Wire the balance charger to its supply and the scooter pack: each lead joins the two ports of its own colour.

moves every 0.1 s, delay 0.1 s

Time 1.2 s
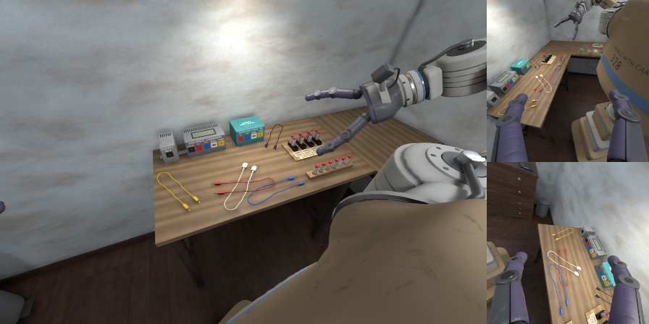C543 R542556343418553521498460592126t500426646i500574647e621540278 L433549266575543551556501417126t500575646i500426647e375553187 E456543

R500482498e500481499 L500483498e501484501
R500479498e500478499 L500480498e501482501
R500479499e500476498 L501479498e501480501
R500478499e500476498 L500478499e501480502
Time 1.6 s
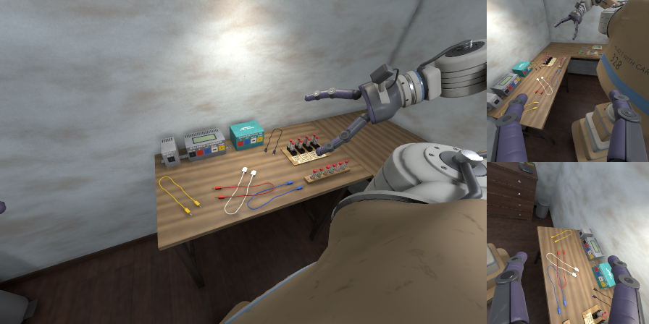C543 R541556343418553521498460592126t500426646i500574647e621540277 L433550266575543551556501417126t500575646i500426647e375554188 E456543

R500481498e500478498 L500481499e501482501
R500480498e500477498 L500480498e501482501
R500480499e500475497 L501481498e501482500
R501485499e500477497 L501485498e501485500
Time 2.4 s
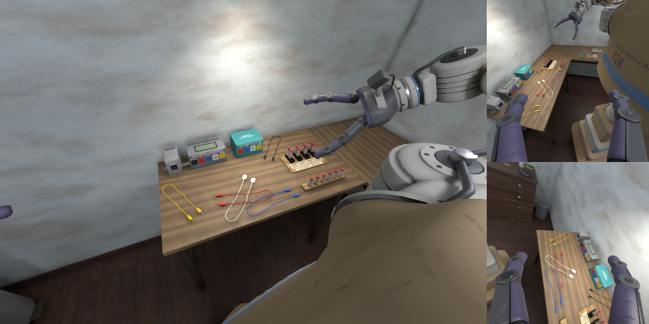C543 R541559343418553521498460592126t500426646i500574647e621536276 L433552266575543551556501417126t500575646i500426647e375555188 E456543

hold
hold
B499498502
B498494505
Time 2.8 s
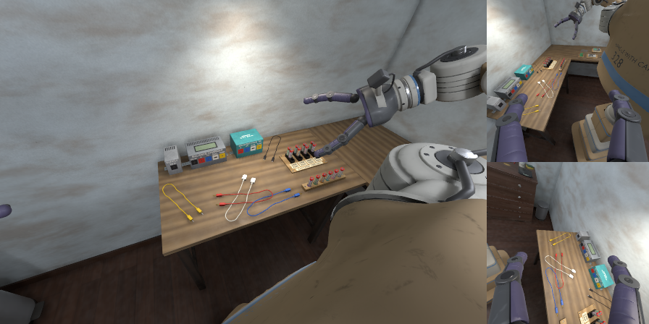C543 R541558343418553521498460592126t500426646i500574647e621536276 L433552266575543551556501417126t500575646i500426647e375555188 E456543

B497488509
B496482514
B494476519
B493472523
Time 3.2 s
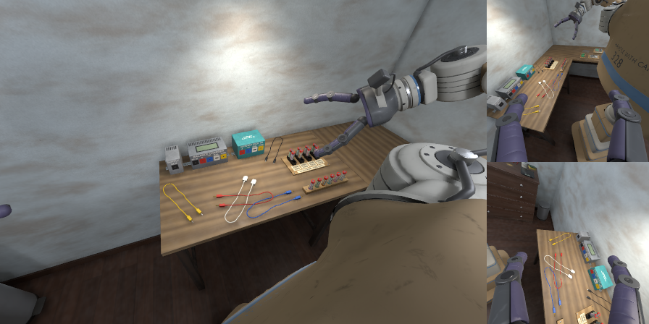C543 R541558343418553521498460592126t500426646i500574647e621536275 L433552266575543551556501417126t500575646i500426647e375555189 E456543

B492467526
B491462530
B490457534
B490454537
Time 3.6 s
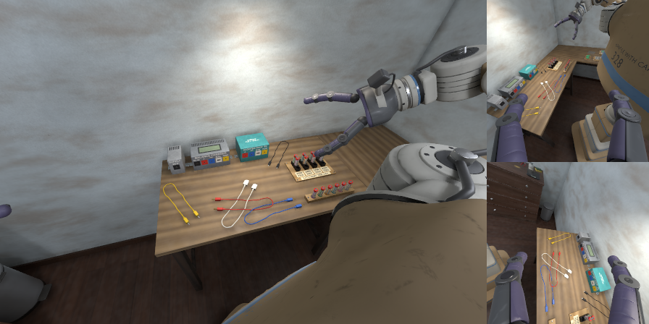C543 R541558343418553521498460592126t500426646i500574647e621536276 L433552266575543551556501417126t500575646i500426647e376555189 E456543

B489452538
B488447542
B487445543
B487443545
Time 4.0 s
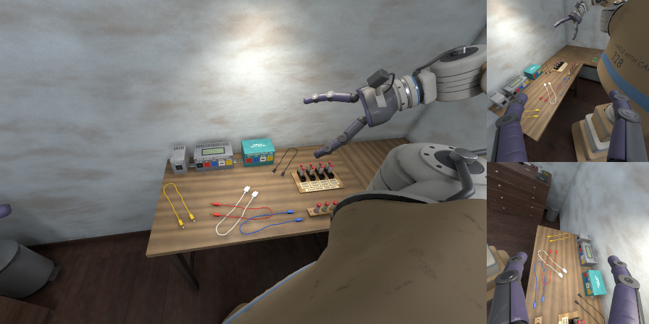C543 R541558344418553521498460592126t500426646i500574647e621536276 L433552267575543551556501417126t500575646i500426647e376555188 E456543

B487442546
B487442546
B487441547
B487440548
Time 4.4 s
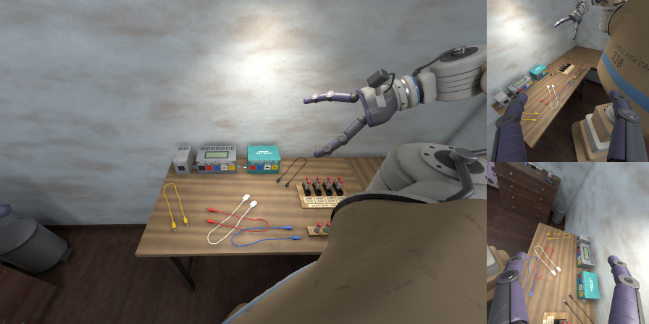C543 R541558344418553521498460592126t500426646i500574647e619536272 L432552267575543551556501417126t500575646i500426647e372555189 E456543

B487441547
B487443546
B488446543
B488447542
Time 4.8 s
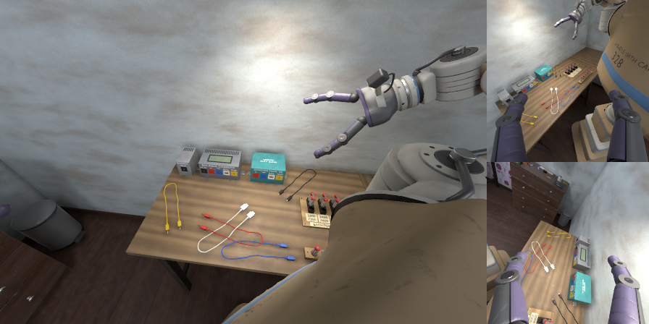C543 R541558344418553521498460592126t500426646i500574647e618536272 L432552266575543551556501417126t500575646i500426647e372555189 E456543

B489451539
B489454537
B490457533
B491461530
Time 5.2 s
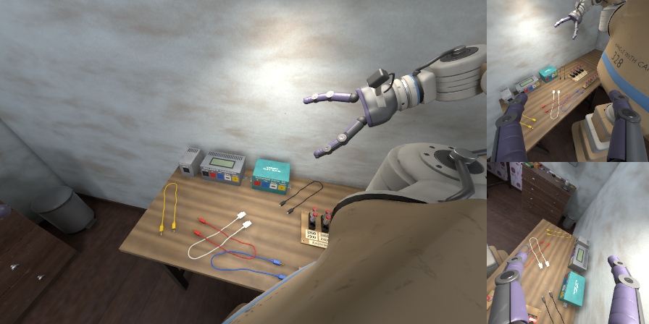C543 R541558343418553521498460592126t500426646i500574647e619536273 L432552266575543551556501417126t500575646i500426647e372555188 E456543

B492466527
B493472523
B494476519
B495482515
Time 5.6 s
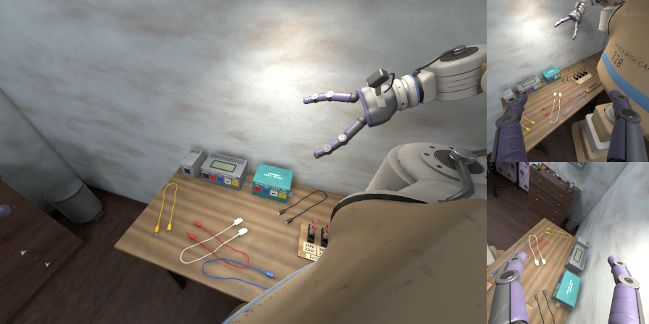C543 R541558343418553521498460592126t500426646i500574647e619536274 L432552266575543551556501417126t500575646i500426647e373555188 E456543

B497487511
B498492506
hold
hold
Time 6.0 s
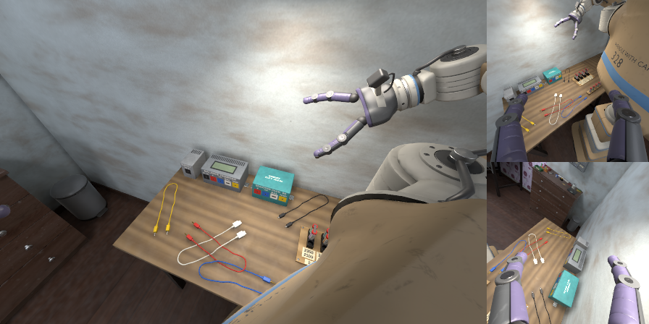C543 R541558343418553521498460592126t500426646i500574647e620536275 L432552266575543551556501417126t500575646i500426647e375555187 E456543

hold
hold
hold
hold
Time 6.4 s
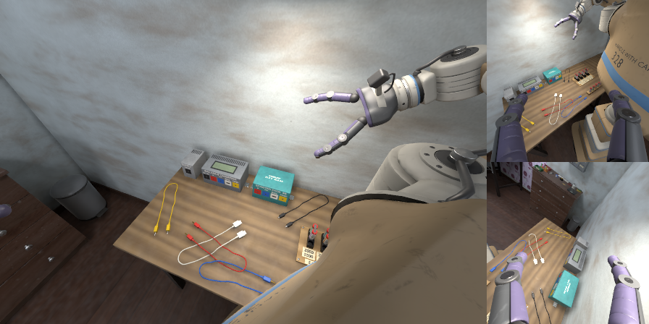C543 R541558343418553521498460592126t500426646i500574647e621536276 L433552266575543551556501417126t500575646i500426647e376555188 E456543

E505513
E514536
E523559
E525564
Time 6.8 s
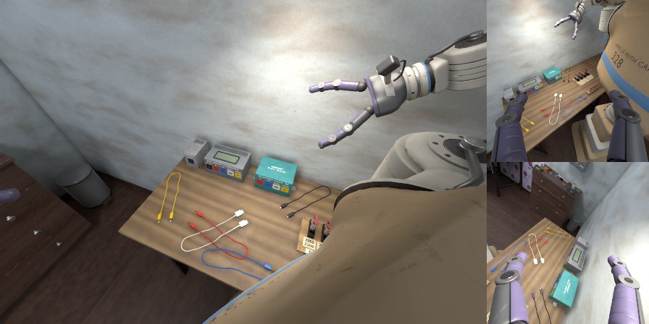C548 R545557343419553524501460592126t500426646i500574647e622534273 L434550269576543549554501416126t500575646i500426647e374553193 E457547

E519548
hold
hold
hold
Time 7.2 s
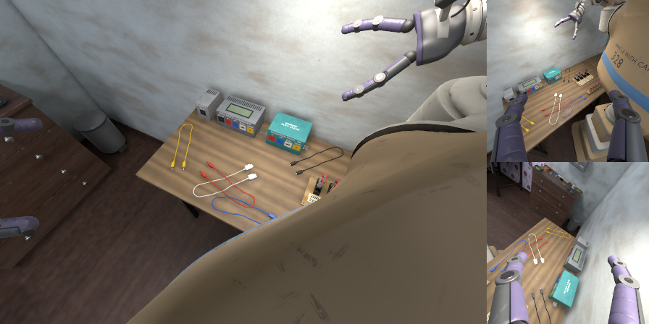C559 R553553342421553530507460591126t500426646i500574647e625531266 L437546276579543543547501412126t500575646i500426647e372550204 E462559

hold
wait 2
R498506503499498499500t500504500i500496500e502504513
R496517508498495498500t500512500i500488500
R493536517496490496500t500512500
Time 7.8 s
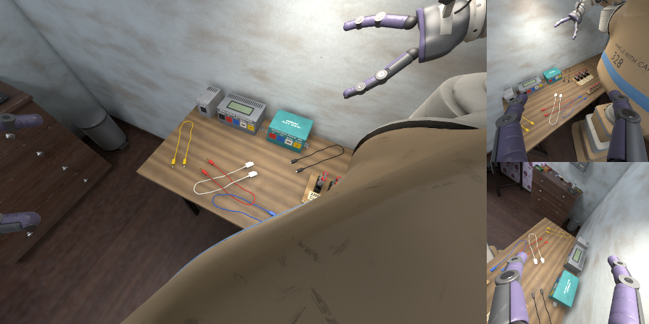C559 R553553342421553530507460591126t500426646i500573647e625531268 L437546277580543543547501412126t500575646i500426647e372549205 E462559

R492553522494486493500t500510499i500490499
R492564520494485492500t500507500i500489500
R494566515494486492500t500505500i500489500
R497562507495489493500t500505500i500488500
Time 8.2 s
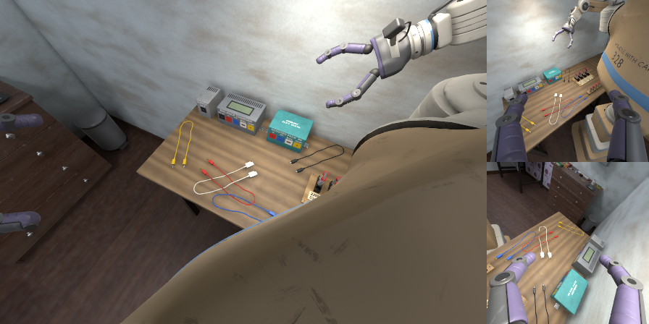C559 R549575350422561510487468594100t500441646i500558647e625529288 L437546277579543543547501412126t500575646i500426647e372549205 E462559

R499559501495492493500t500506500i500489500
R501556498495493493500t500507500i500488500
R503557497495492493500t500508500i500488500
R508557497496492494500t500508500i500488500
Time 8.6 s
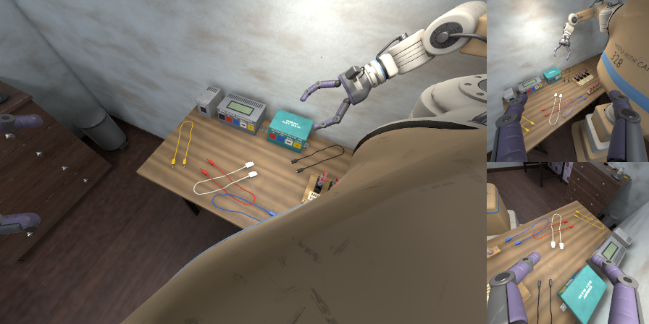C559 R549601352427568493471478593078t500449646i500544647e620530306 L437546276579543543547501412126t500575646i500426647e372549204 E462559

R512557495495492494500t500508500i500488500
R516554493495492494500t500508500i500488500
R518553492496492494500t500509500i500488500
R518554491496492494500t500512500i500494500
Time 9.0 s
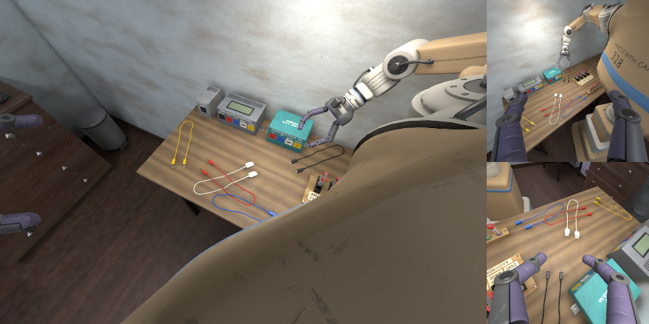C559 R554625350434572479458487590054t500459646i500529647e612536320 L437546276579543543547501412126t500575646i500426647e372549204 E462559

R518557491496492494500t500512500i500495500
R516556492497493494500t500512500
R514551494498494495500t500504499i500492498
R510535495499496496500t500517494i500473489
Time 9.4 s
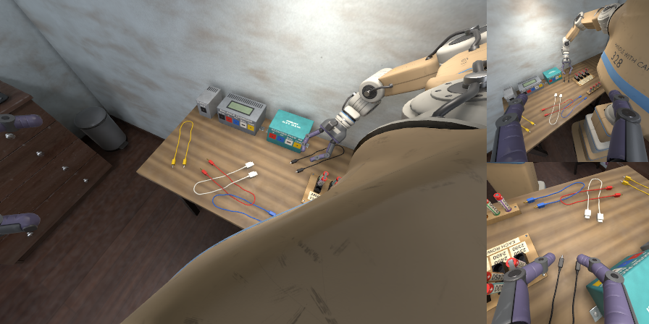C559 R561649346443575467447496585032t500473646i500522647e601549331 L437546276579543543547501412126t500575646i500426647e372549204 E462559

R506518497499498497500t500506499i500492498
R503506498t500516495i500483492
Rt500495503i500515505
hold
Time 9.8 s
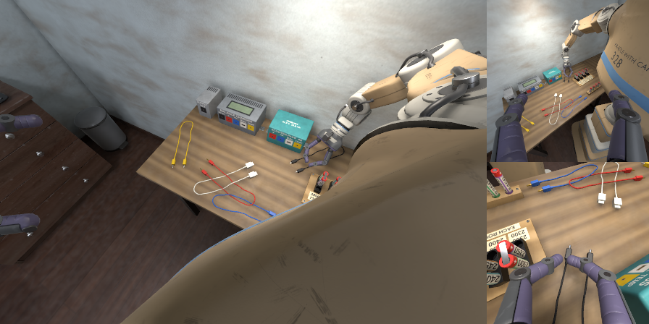C559 R565660345447576463443500582003t500486643i500505642e595557333 L437546276580543543547501412126t500575646i500426647e372549204 E462559

hold
Ri500507502
hold
hold
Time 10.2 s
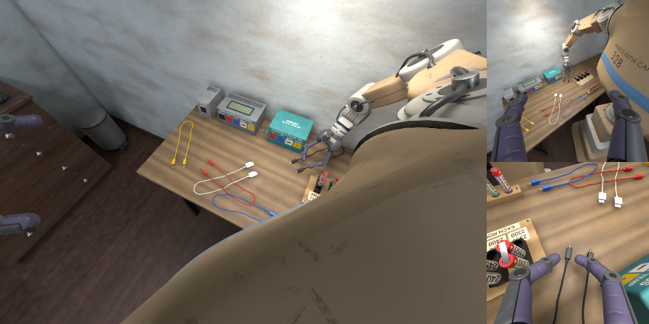C559 R565660345447576463443500582023t500480646i500519646e595557333 L437546276580543543547501412126t500575646i500426647e372549204 E462559

hold
hold
R500497498
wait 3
R498504498
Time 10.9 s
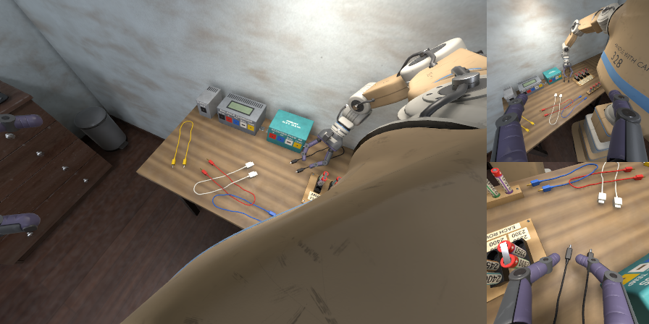C559 R565659345447576463444500583024t500479646i500520646e595557333 L437546276580543543547501412126t500575646i500426647e372549204 E462559

R497510497500499500500
R496518495
R494523495501499500500
R494520495
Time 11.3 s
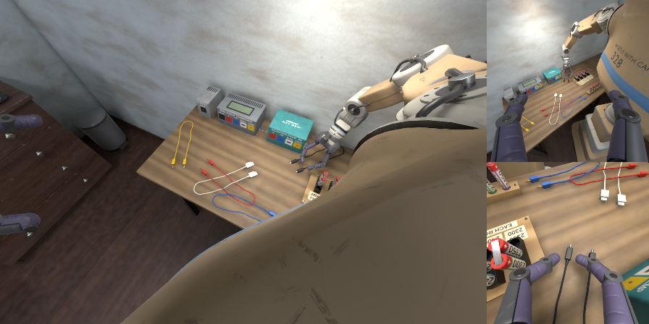C559 R564664344447576463443501582024t500479646i500520646e593561334 L437546276580543543547501412126t500575646i500426647e372549204 E462559

R496514496
R498506498
hold
R500501499
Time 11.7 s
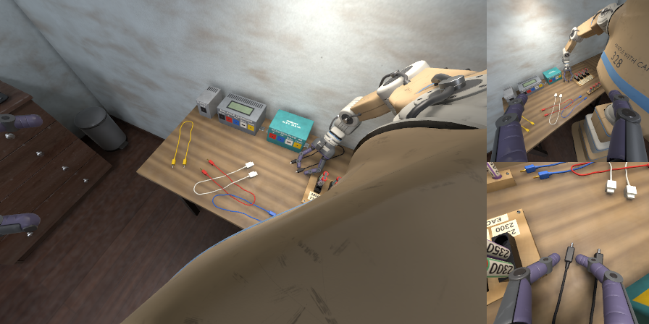C559 R562671344447576463442500582024t500479646i500520646e589567333 L437546276580543543547501412126t500575646i500426647e372549204 E462559

hold
Rt500499500
Rt500500501
R500500499t500508498i500489497
Rt500518493i500475489
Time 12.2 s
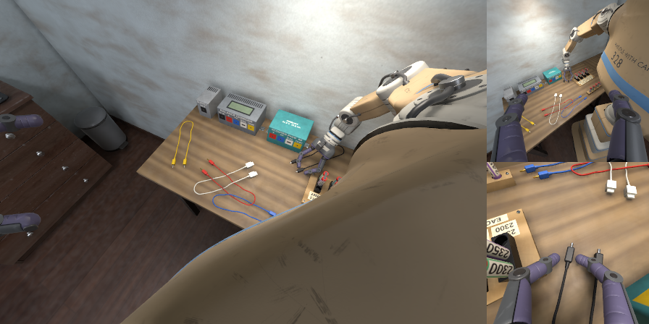C559 R562671344447576463442500582024t500479646i500520646e589567333 L437546276580543543547501412126t500575646i500426647e372550204 E462559

R499499499t500531484i500459475
Rt500531481i500459470
Rt500529483i500461472
Rt500523487i500467479
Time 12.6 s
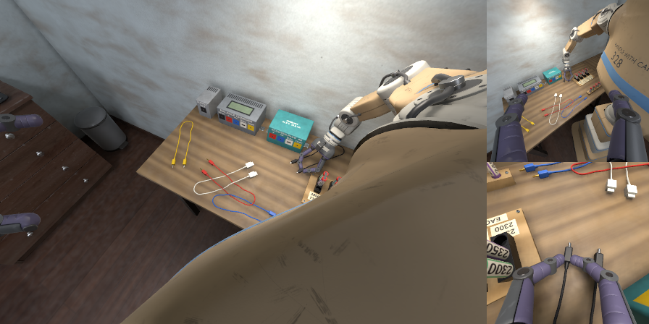C559 R562671343447577463442500582006t500488643i500510643e589567333 L437546276580543543547501412126t500575646i500426647e372549204 E462559

Rt500517492i500474486
Rt500513494i500479490
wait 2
R499493499
R498485498
